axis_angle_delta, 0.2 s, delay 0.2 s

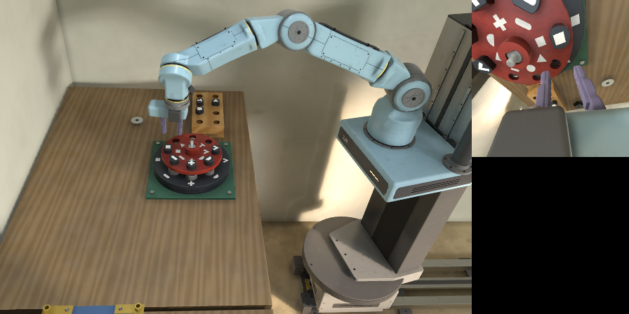R 733 -97 120, 0 -1 -100, 92 -38 0, 34. Camera 926 880 880, -28 -71 -65, -95 30 7

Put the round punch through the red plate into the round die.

position: -6.3 -9.5 0.0; rotation: 0.00 -0.01 -1.00 22.3; gripper: 3.4
